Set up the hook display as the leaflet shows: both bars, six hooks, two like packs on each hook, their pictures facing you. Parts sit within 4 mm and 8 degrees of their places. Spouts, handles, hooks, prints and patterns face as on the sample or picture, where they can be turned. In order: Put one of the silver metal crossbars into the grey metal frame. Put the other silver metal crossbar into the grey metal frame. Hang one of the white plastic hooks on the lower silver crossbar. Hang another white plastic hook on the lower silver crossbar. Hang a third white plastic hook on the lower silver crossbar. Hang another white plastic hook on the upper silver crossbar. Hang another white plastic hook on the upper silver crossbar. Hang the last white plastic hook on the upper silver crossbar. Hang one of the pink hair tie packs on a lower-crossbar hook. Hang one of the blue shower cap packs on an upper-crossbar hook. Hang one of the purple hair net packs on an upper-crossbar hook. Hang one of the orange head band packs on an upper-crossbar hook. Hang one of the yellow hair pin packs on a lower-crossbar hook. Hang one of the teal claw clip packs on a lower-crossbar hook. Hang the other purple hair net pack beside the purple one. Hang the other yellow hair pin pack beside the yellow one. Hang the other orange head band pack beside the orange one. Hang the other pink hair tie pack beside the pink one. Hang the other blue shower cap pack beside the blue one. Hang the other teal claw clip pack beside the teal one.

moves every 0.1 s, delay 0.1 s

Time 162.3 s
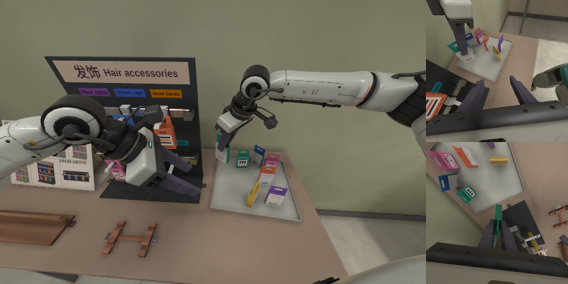C539 R510587351476594524435503424019e596524308 L489579310554582519532500405074e391545260 E482538

R494495477500462500500 L510492495500507499500
R495496476501462500500 L503497499
R496496476501461500500
R497496476501461500500
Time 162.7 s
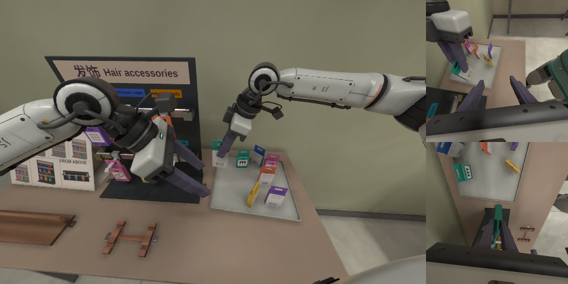C539 R507585340466594508488504401019e600526307 L495575307557582511519500402074e395543264 E482538

R497495477501462500500
R497496476501462500500e489500506
R498496476500461500500e489499506
R499495477500461500500
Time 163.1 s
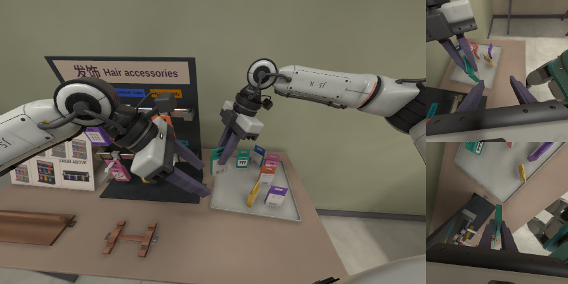C539 R506583330467594489546506411019e597527309 L495575307557582511519500402074e395543264 E482538

R499495477501462500500
R499496477501462501500
R499496477500461501500
R499495478500462501500e478497508
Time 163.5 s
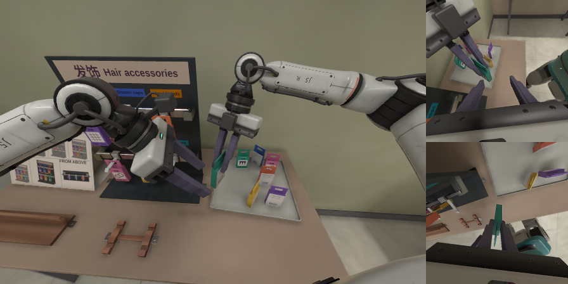C539 R505581319478594473588507452019e590528312 L495575307557582511519500402074e395543264 E482538

R500496480500465501500
R501496483500469501500
R501497487500476500500
R500498492500485500500
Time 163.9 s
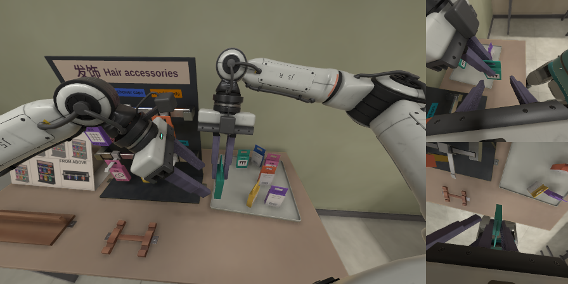C539 R505578310494594465600509504019e582527315 L495575307557582511519500402074e395543264 E482538

R500499496499492500500
hold
R500500500500500500500
hold
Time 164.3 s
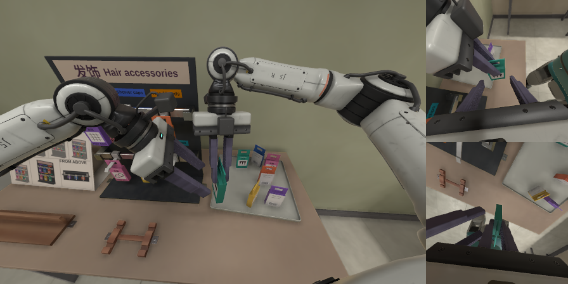C539 R505578308499593464598508519019e578527316 L495575307557582511519500402074e395543264 E482538

hold
L503503500
L506508500
L510515501
L514520502499500500500
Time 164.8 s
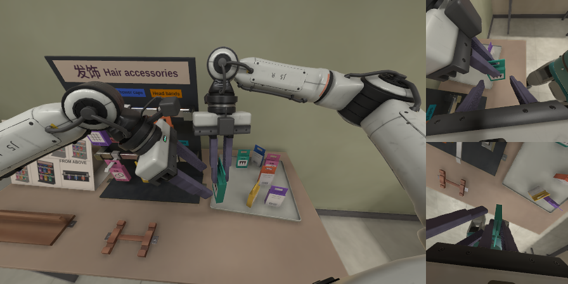C539 R505578308499593464598508519019e578527316 L497578307557582511519500402074e396544265 E482538

L515523503
L514522503
L510516502
L507509501500499499479
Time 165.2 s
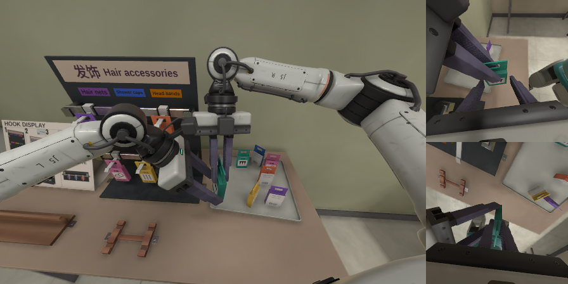C539 R505578308499593464598508519019e578527316 L503587308556582510519499402074e400548267 E482538

L503504500
hold
hold
L500500500
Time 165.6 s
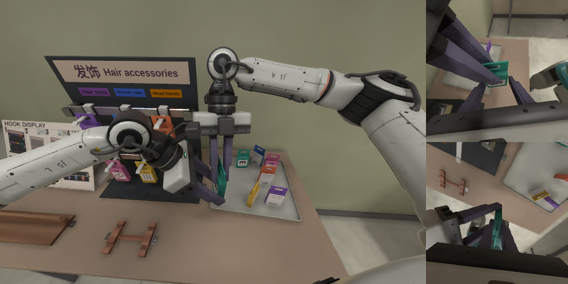C539 R505578308499593464598509519019e578527316 L505589308557581511520499402058e401550268 E482538

hold
R500500500501500500514
hold
hold
hold
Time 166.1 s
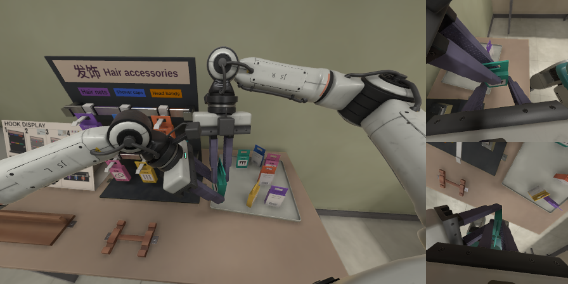C539 R505578308499594465598508519026e579527316 L505589308557581511520499402057e401550268 E482538

R500499501
R500494503
R500486505
R500473509
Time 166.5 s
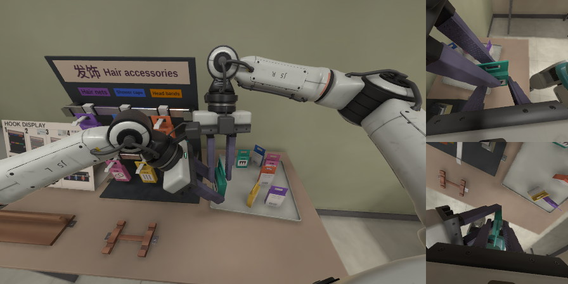C539 R505577309499594465598508519033e578527316 L505589308557581511520499402057e401550268 E482538

R502463512500502500500e495476496 L499500501
R506462505501507500500e507469490 L497502503500498500500
R512467495503514500500e520475487 L494505506500494500500
R519475482504523499500 L487512515501487499500
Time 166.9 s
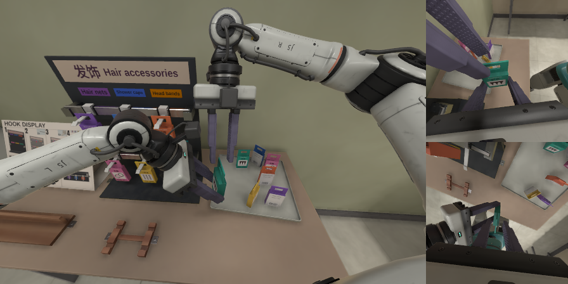C539 R507562312497594466599508514033e578517314 L504589309557581511521499402057e400550267 E482538

R525483472505530498500 L479520525501479499500
R529494474505534497500 L469528532501471498500
R532506484505536497500 L462533535502465498500
R534522499504536496500e544510474 L458535530502462498500
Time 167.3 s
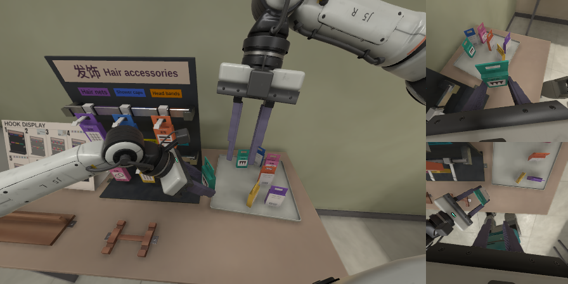C539 R517555303487596477596506473033e596513305 L495598319552580529550499413057e395554263 E482538

R536535512504536495500e539517476 L457535521503462498500
R536543521503535495500e532523479 L456534510503462499500
R536547525502535494500e528526481 L456533502503463499500
R537549527502535494500e523526482 L461528498503468500500
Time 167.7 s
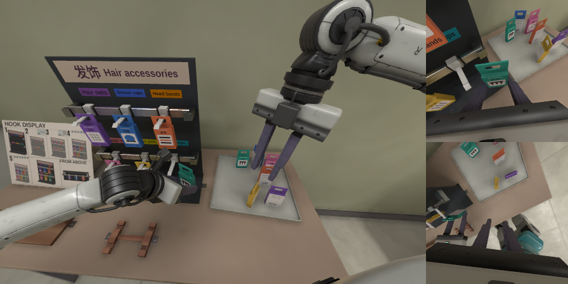C539 R533569306484598492567505426033e614520294 L476614328529578556589499455057e390564254 E482538

R537549526502534493500 L470521497502476500500
R537548525501534493500 L481513498501485500500
R536547525500534493500 L491507499500492500500
R533543522499531494500
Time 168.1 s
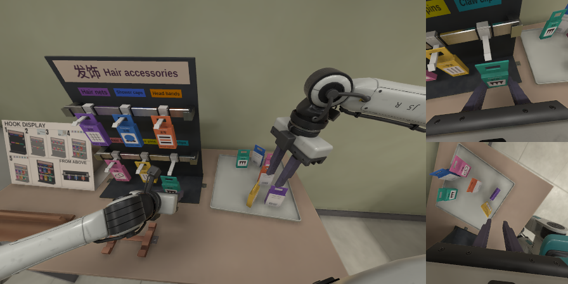C539 R549591318492600500520501402033e622531287 L462623327507575565600499491057e391573249 E482538

R529536518499526495500
R520525513500518497500 L500500500
R511515508500511498500
R505507504
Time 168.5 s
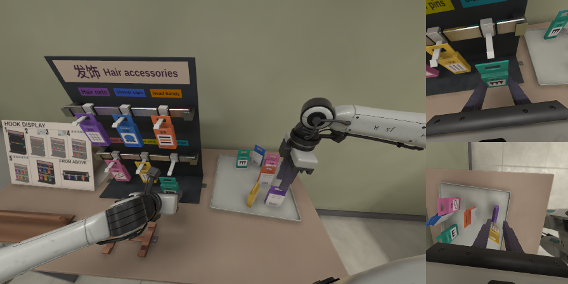C539 R561607326499600500481499402033e624535284 L461624327505576565600500493057e391573249 E482538

R501501501501501499500
R500499500
hold
R500501500
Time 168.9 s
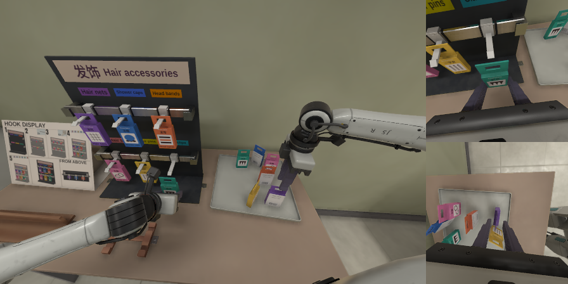C539 R563608327500600500476500403033e624536284 L461624327505576565600500493057e391573249 E482538

R500504500 L500501501
R500509500 L500502503501499500500
R500517501 L500500511
R499525501 L501497519
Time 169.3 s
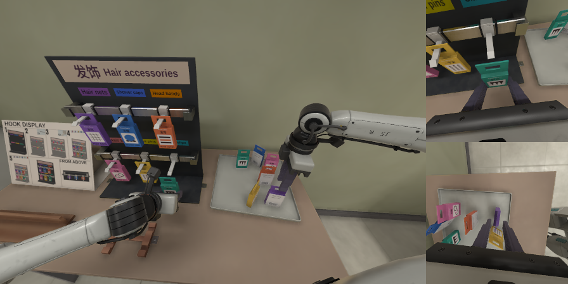C539 R563610327501600500476500403033e624536284 L461624328504575566600500494057e392574249 E482538

R500531500500499500500 L502494524
R500531500 L502494525
R500524500e497501504 L501495523e508492513
R500516500 L501498520
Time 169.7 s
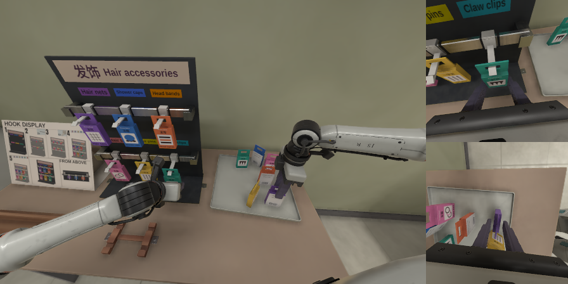C539 R563623327501600500477500403033e623538286 L462622338504575566600500494057e395573254 E482538

R499508500 L501501513500500500500
R499503500 L500502507
L500503503
L500504500
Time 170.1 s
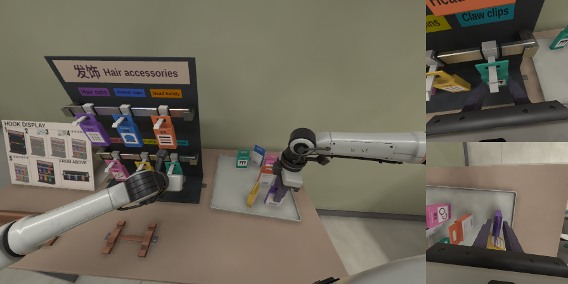C539 R562628327501600500477500403033e622538287 L462622344504575566600500494057e397571257 E482538

hold
hold
L500500500
hold
R500500500500500500481 L500500500500500500517
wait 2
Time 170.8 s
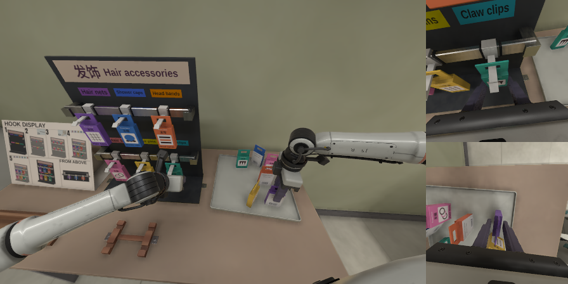C539 R562628327500600500477500403033e622538287 L462624344504575566600500494057e398572257 E482538

hold
hold
hold
R500499500 L500500499
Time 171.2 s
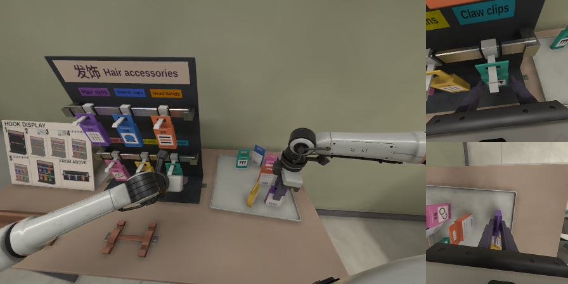C539 R562628327500600500477500403019e622538287 L462624344504575566600500494074e398571257 E482538

R500494500 L500498496
R500486500 L499496490
R500473500 L499493481
R500460500 L499489474500502500500
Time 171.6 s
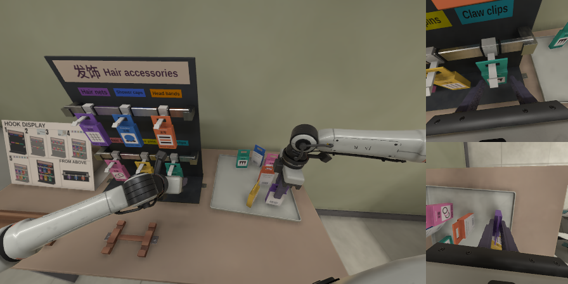C539 R563623327500600500477500403019e623538287 L462622341504575566600500494074e396571256 E482538

R500450500 L501485473498508500500
R499446499499499500500 L503483475496514501500
R492451496500494500500 L506481478495523502500
R483459492503488499500 L508477479493531502500
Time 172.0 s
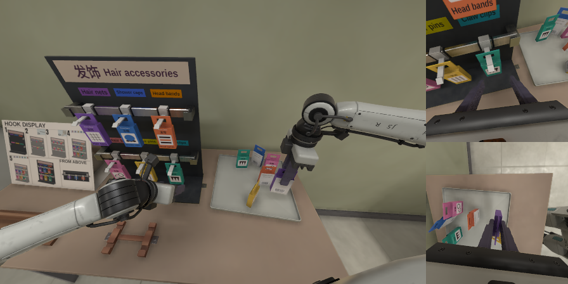C539 R562601327500600501479500402019e624535284 L463616329514578562598500478074e390568251 E482538

R470471486505480499500e490485512 L509470479493535503500
R460482481507472500500e486484515 L509464479493536504500
R452489480508467501500e483486519 L507456480493536505500
R447493482508464503500e479487521 L507448480494535505500
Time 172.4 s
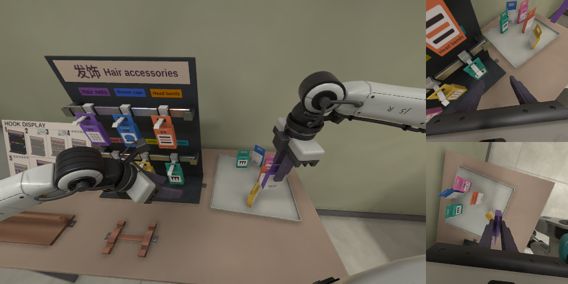C539 R547589320499599510514510402019e620529289 L467601320536584540573501432074e382554248 E482538

R445495487508463504500e477489522 L506444479495534505500
R444495492508463506500e476491520 L505446480496532506500
R444494495507463507500 L504456485498525505500
R444494497506463508500 L503469490499518503500
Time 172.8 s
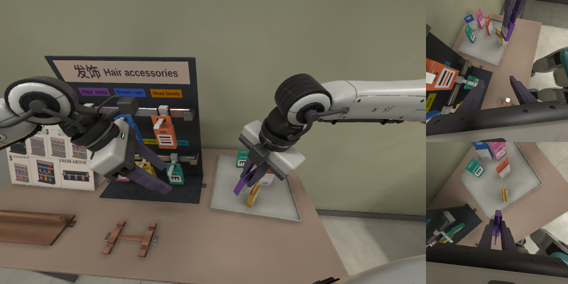C539 R523587314485597518563524426019e610523299 L469578311542589515532500405074e385540254 E482538

R443494498505463509500 L501484495499510502500
R444494497504463510500e478504515 L500494498
R444493496503463511500e479504514
R446493495502464511500 L500500500500500500500
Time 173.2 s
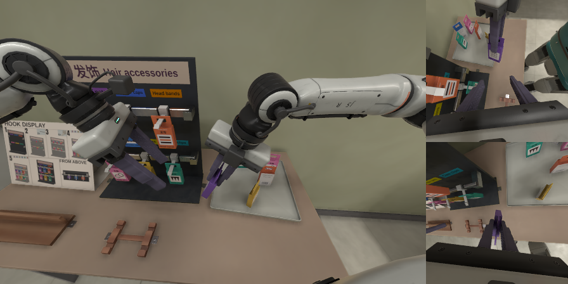C539 R498584312464593510589537474019e599523307 L469571309541591508519500402074e388536257 E482538

R454494496501469509500
R463495497500476508500
R476497498499484506500
R488499499500492503500 L500500500
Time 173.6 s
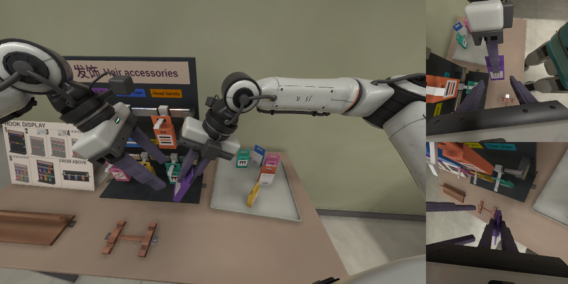C539 R480581310452587492587548513019e588527313 L469571309541591508519500402074e388536257 E482538

R496499500500497501500
hold
R500500500
hold
L500501500
L501504500
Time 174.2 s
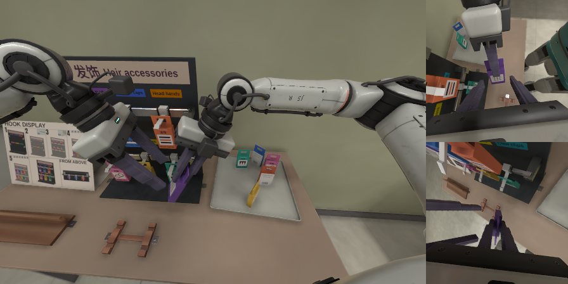C539 R478581310451587490585550517019e586528314 L469571309541591508519500402074e388536257 E482538

L504508501
L507515501
L510521502
L511524502
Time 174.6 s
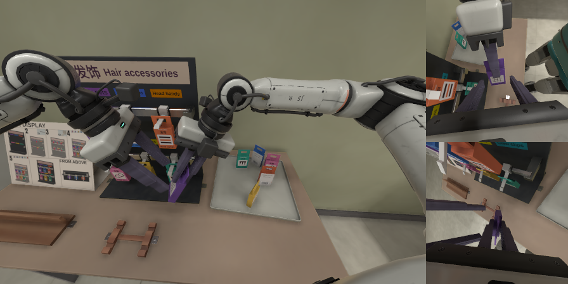C539 R478581310451587490585550517019e586528314 L471575309541591508519500402074e388537258 E482538

L510524502499500499500
L508518502
L505511502500500500479
hold
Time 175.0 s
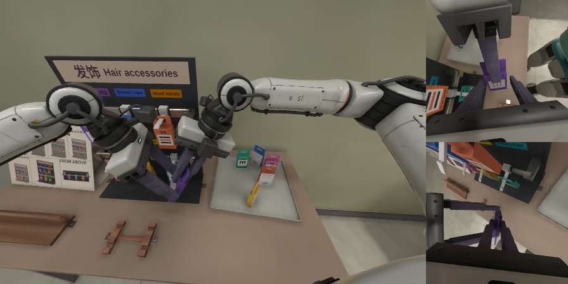C539 R478581310451587490585550517019e586528314 L475585310542590507519499402074e390542259 E482538

hold
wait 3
R500501500500500500514
hold
hold
